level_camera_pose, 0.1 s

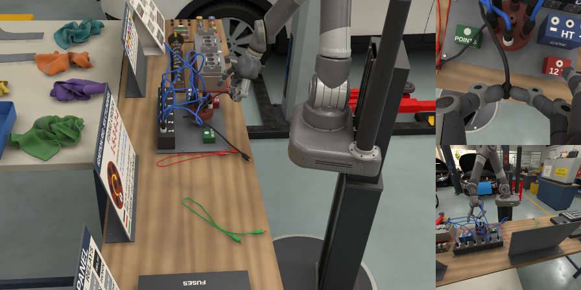R 93 1052 1736, -36 93 -9, -22 0 97, 8, tips 0 -19 159, 30 94 176, 0 12 161, -30 94 177. Base. Camera 1171, 2 60 80, 100 -3 0
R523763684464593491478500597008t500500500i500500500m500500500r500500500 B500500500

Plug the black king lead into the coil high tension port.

R521761691449585488477500597000t500513492m500480487
